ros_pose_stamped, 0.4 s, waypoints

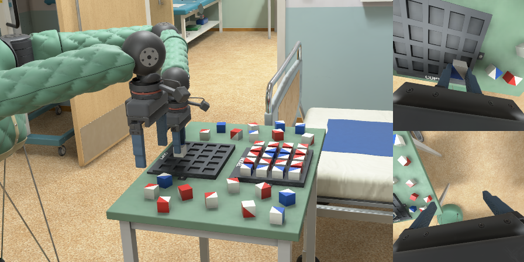R 847 -374 269, 0 0 -100, 0 -100 0, 110. L 729 100 77, 0 0 -100, -1 -100 0, 31. Camera 1276 -1334 695, -30 89 -35, 95 30 -5
right_pose: {position: {x: 0.8471, y: -0.3744, z: 0.2688}, orientation: {x: -1.000, y: 0.001, z: 0.001, w: 0.000}}
right_gripper: {position: 0.1100}
left_pose: {position: {x: 0.7289, y: 0.0996, z: 0.0765}, orientation: {x: -1.000, y: 0.007, z: 0.001, w: 0.002}}
left_gripper: {position: 0.0309}

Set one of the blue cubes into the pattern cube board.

right_pose: {position: {x: 0.8470, y: -0.3736, z: 0.2693}, orientation: {x: -1.000, y: 0.001, z: 0.000, w: 0.000}}
left_pose: {position: {x: 0.7309, y: 0.0773, z: 0.0499}, orientation: {x: -1.000, y: -0.002, z: 0.000, w: -0.001}}
left_gripper: {position: 0.0211}
